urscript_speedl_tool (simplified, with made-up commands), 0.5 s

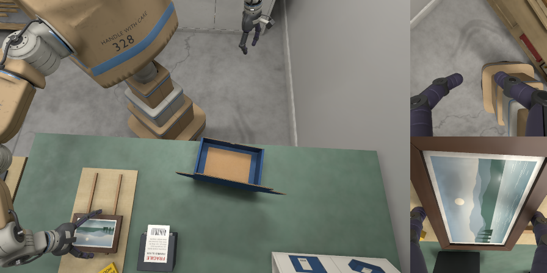R -401 790 -129, 34 94 -1, 4 -1 100, 126, tips 0 -74 146, 0 74 147. L 183 646 576, 14 98 -16, -65 -3 -76, 39, tips 0 28 146, 0 -28 146. Base. Camera 824, 0 96 29, 100 -1 0

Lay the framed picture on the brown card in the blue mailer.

right: speedl(in_tool([0.000, 0.000, 0.000, 0.00, 0.00, 0.00]), a=5)
right: rq_move(39)
right: set_thumb([0.000, 0.028, 0.004])
right: set_index([0.000, -0.038, 0.007])
left: speedl(in_tool([0.000, 0.000, 0.000, 0.00, 0.00, 0.00]), a=5)
left: rq_move(175)
left: set_thumb([0.000, 0.000, 0.000])
left: set_index([0.000, 0.000, 0.000])
set_base([0.000, 0.000, 0.000])
